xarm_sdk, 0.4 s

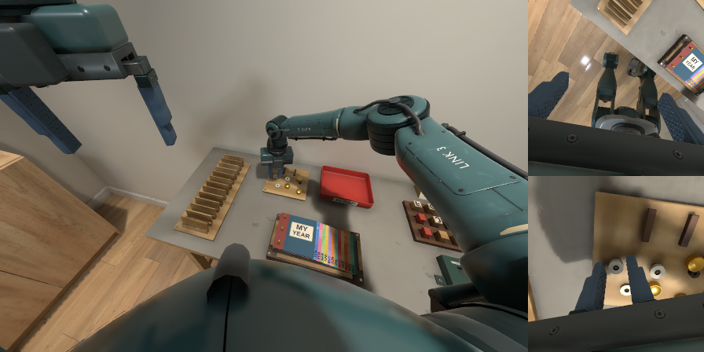R 576 -122 31, 0 0 -100, -6 -100 0, 26. L 321 145 400, 0 0 -100, 0 -100 0, 110. Base. Head -8 47. Camera 109 -11 529, 68 -10 -73, -14 -99 0
right.set_servo_cartesian([576.4, -121.7, 30.6, -180.0, -0.2, -3.7])
right.set_gripper_position(201)
left.set_servo_cartesian([321.3, 144.8, 399.6, 179.9, 0.0, 0.1])
left.set_gripper_position(850)
base.move(0.0, 0.0, 0.0)
head.move(-8.0, 46.6)

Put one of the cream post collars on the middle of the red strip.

right.set_servo_cartesian([576.5, -121.9, 30.9, -180.0, -0.2, -3.7])
right.set_gripper_position(79)
base.move(0.0, 0.1, 0.0)
